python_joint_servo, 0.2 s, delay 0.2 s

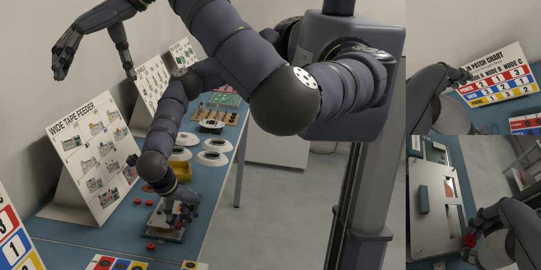R joints 66 -1 -106 68 94 -97 -145, 383 -6 50, 0 0 -100, -80 -61 0, 18, tips 15 30 125, 23 63 126, 6 63 125, -10 40 66, -21 39 59. L joints 92 51 -58 103 70 -98 44, 560 254 503, 0 0 -100, -100 0 0, 96, tips 15 12 123, 21 -106 124, 4 -106 125, -13 -107 122, -28 -104 102. Torso joints 862. Base. Camera 475 1068 699, -12 -93 -35, -99 10 7
right.servo_j([1.146, -0.015, -1.856, 1.179, 1.643, -1.696, -2.527])
right.gripper.move(0.018)
right.move_thumb(0.015, 0.030, 0.125)
right.move_index(0.023, 0.063, 0.126)
right.move_middle(0.006, 0.063, 0.125)
right.move_ring(-0.010, 0.040, 0.066)
right.move_little(-0.021, 0.039, 0.059)
left.servo_j([1.599, 0.889, -1.007, 1.797, 1.218, -1.708, 0.775])
left.gripper.move(0.096)
left.move_thumb(0.015, 0.012, 0.123)
left.move_index(0.021, -0.106, 0.124)
left.move_middle(0.004, -0.106, 0.125)
left.move_ring(-0.013, -0.107, 0.122)
left.move_little(-0.028, -0.104, 0.102)
torso.move(0.862)
base.move(0.000, 0.000, 0.000)

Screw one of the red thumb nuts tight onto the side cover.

right.servo_j([1.106, 0.071, -1.757, 1.184, 1.710, -1.622, -2.277])
right.gripper.move(0.001)
right.move_thumb(0.017, 0.050, 0.118)
right.move_index(0.023, 0.055, 0.123)
right.move_middle(0.005, 0.055, 0.121)
right.move_ring(-0.010, 0.040, 0.063)
right.move_little(-0.021, 0.039, 0.057)
left.servo_j([1.600, 0.889, -1.007, 1.798, 1.218, -1.710, 0.776])
